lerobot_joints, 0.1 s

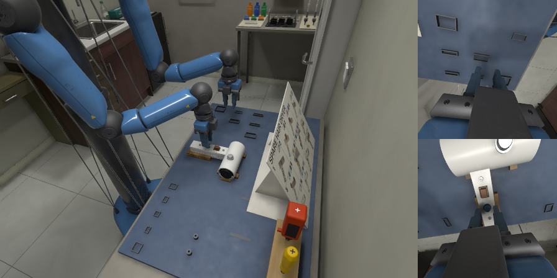R joints -37 8 96 0 -104 39, 401 29 933, 0 0 -100, -2 -100 0, 28. L joints 10 0 109 0 -109 -101, 424 274 953, 0 0 -100, -100 3 0, 30. Torso joints 806. Base. Camera 691 -586 1566, -31 67 -68, 93 35 -8
{"right_j1.pos": -37.4, "right_j2.pos": 7.8, "right_j3.pos": 96.1, "right_j4.pos": 0.0, "right_j5.pos": -103.8, "right_j6.pos": 38.6, "right_grip.pos": 30, "left_j1.pos": 9.8, "left_j2.pos": -0.2, "left_j3.pos": 109.3, "left_j4.pos": 0.1, "left_j5.pos": -109.0, "left_j6.pos": -101.2, "left_grip.pos": 32, "t1.pos": 806.2, "forward.pos": 0.0, "left.pos": 0.0, "turn_left.pos": 0.0}

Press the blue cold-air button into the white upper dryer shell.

{"right_j1.pos": -37.4, "right_j2.pos": 7.8, "right_j3.pos": 96.2, "right_j4.pos": 0.0, "right_j5.pos": -103.8, "right_j6.pos": 38.6, "right_grip.pos": 30, "left_j1.pos": 9.8, "left_j2.pos": -0.2, "left_j3.pos": 109.3, "left_j4.pos": 0.1, "left_j5.pos": -109.0, "left_j6.pos": -101.2, "left_grip.pos": 32, "t1.pos": 806.2, "forward.pos": -0.1, "left.pos": 0.1, "turn_left.pos": 0.0}
